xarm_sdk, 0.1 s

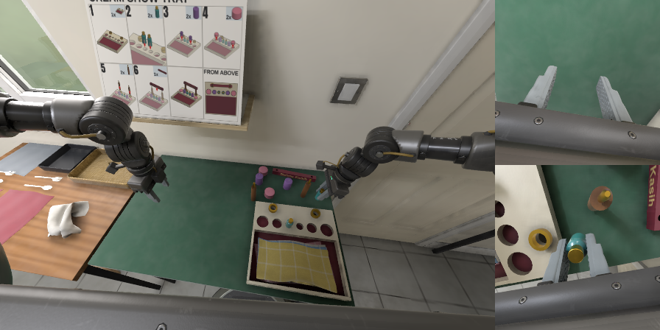R 495 -273 866, 3 25 -97, 99 -11 0, 24. L 424 322 952, 0 0 -100, 99 -10 0, 55. Base. Head 3 49. Camera 128 4 1444, 66 3 -75, 5 -100 0
right.set_servo_cartesian([494.9, -273.0, 865.9, 180.0, -14.5, 83.9])
right.set_gripper_position(183)
left.set_servo_cartesian([424.5, 321.6, 951.6, -179.9, -0.1, 84.1])
left.set_gripper_position(426)
base.move(0.0, 0.0, 0.0)
head.move(2.9, 48.6)

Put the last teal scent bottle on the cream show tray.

right.set_servo_cartesian([473.4, -264.6, 870.2, 180.2, -14.6, 83.9])
right.set_gripper_position(4)
left.set_servo_cartesian([424.6, 321.7, 951.6, -179.9, -0.1, 84.1])
